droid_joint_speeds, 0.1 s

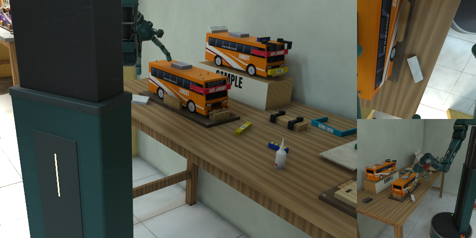R joints -39 26 98 -48 -105 -121, 485 204 169, 12 -6 -99, -75 65 -13, 148, tips 0 -95 147, 84 48 147, -83 48 147. Torso joints 725. Base. Camera -679 -536 481, 83 42 -36, 46 -89 3

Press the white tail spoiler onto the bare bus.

[-0.23, 0.19, -1.00, 0.15, -0.03, 1.24, 0.00, 0.000, 0.000, 0.000, 0.000, 0.000, 0.000, 0.000, 0.000, 0.000, 0.000, 0.000, 0.000, 0.00]
